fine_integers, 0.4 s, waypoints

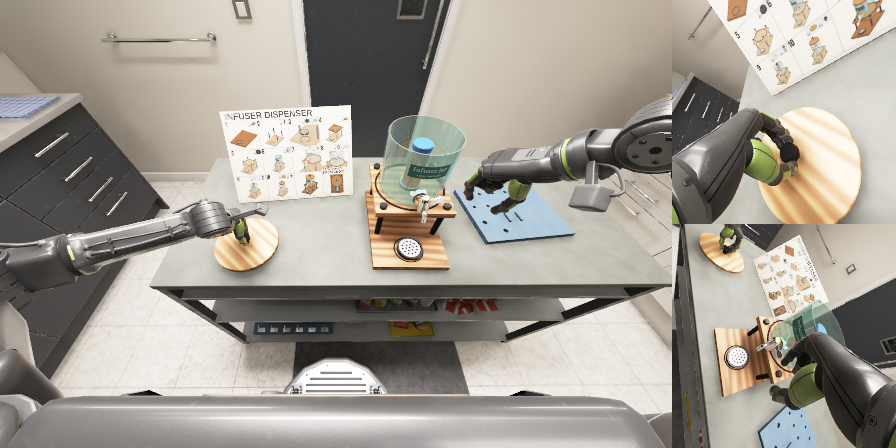R 412 -295 278, 13 -12 -99, 71 71 0, 22, tips 15 22 124, 15 72 126, 7 44 74, -10 40 66, -22 39 60. L 491 280 49, -1 0 -100, -93 -36 1, 24, tips 15 -23 124, 25 -62 126, 6 -62 125, -10 -40 60, -21 -39 54. Base. Head 0 52. Camera 98 0 602, 62 0 -78, 0 -100 0
41156,-29474,27778,11407,27512,-923,2158,1521,2156,12436,1511,7244,12556,664,4384,7441,-1001,4036,6553,-2168,3867,5983,49084,28049,4857,25812,-17729,-163,2407,1490,-2291,12430,2479,-6209,12590,646,-6186,12482,-968,-4047,6028,-2065,-3941,5445,0,0,0,5,8995

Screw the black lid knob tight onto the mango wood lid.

41218,-29462,27789,11407,27514,-919,2205,1538,2162,12438,1507,7229,12553,662,4392,7459,-1006,4033,6514,-2143,3871,5989,48910,27855,4661,18028,-25522,-111,858,1690,-4390,11830,2193,-4895,12175,546,-5186,12082,-959,-4136,5650,-2091,-4018,5179,0,-2,1,3,8980
